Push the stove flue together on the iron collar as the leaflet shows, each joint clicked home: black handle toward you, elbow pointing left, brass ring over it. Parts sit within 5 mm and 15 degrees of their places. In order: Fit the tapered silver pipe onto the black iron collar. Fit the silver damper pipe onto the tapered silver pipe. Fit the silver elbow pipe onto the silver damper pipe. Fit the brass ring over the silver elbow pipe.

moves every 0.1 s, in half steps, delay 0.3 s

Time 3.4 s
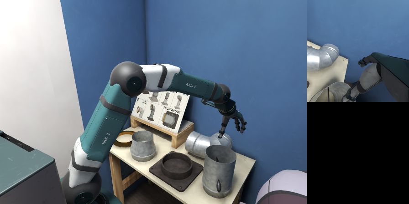C522 R584605422500600500590500543096t515488623i521606624m504606625e483529369

hold
R500498500
R500494500e500494500
R500486500e500486500
R500478500e500478500
R500472500e500472500
R500466500e500466500
R500462500e500460500
R500456500e500456500
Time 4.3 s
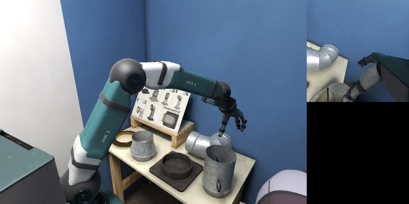C522 R584601422500600500590500543096t515488623i521606624m504606625e483524369

R500450500e498456499
R500448500e498458499
R500454500e498458499
R500458500e500458500
R500460500e500458500
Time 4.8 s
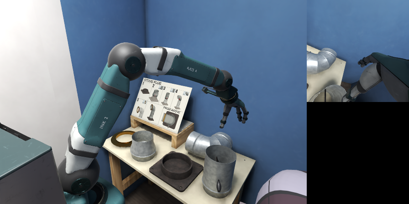C522 R584589422500600500590500543096t515488623i521606624m504606625e482513369

R500458500e500458500
R500458500e500458500
R500460500e500458500
R500458500e500458500
R500458500e500458500
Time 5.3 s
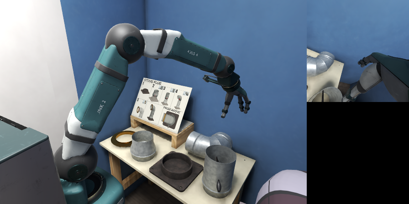C522 R584578422500600500590500543096t515488623i521606624m504606625e482502369

R500456500e500458500
R500458500e500458500
R500460500e500458500
R500458500e500458500
R500458500e500458500
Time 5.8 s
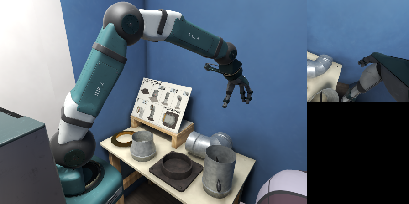C522 R584566422500600500590500543096t515488623i521606624m504606625e482491369

R500458500e500458500
R500460500e500458500
R500460500e500458500
R500456500e500458500
R500456500e500458500
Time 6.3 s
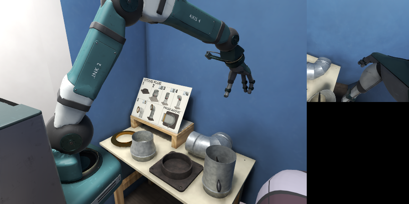C522 R584555422500600500590500543096t515488623i521606624m504606625e483480369

R500458500e500458500
R500462500e500458500
R500458500e500458500
R500456500e498458499
R498458499e500458500
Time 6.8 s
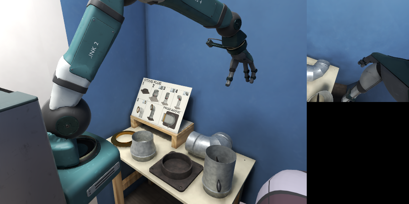C522 R584544422500600500590500543096t515488623i521606624m504606625e483468369

R500458500e500458500
R500458500e500458500
R500458500e500458500
R500460500e500458500
R500458500e500458500
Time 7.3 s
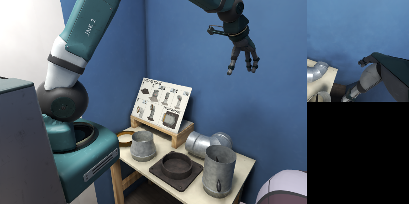C522 R584533422500600500590500543096t515488623i521606624m504606625e482457369

R500458500e500458500
R500456500e500458500
R500458500e500458500
R500460500e500458500
R500460500e500458500
